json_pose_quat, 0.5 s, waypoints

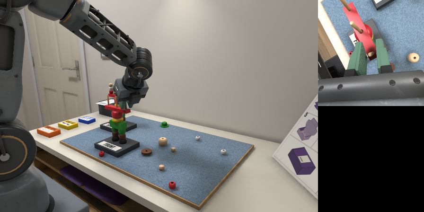R 449 47 190, 23 63 -74, 94 -34 0, 20. Base. Camera -64 -521 382, 75 61 -26, 63 -78 -2
{"arm": {"position": [0.449, 0.047, 0.190], "rotation": [0.206, -0.763, -0.535, -0.297], "gripper": 0.020}, "base": [0.000, 0.000, 0.000]}

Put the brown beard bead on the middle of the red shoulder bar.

{"arm": {"position": [0.452, 0.032, 0.222], "rotation": [0.170, -0.776, -0.559, -0.239]}, "base": [0.000, 0.000, -0.001]}
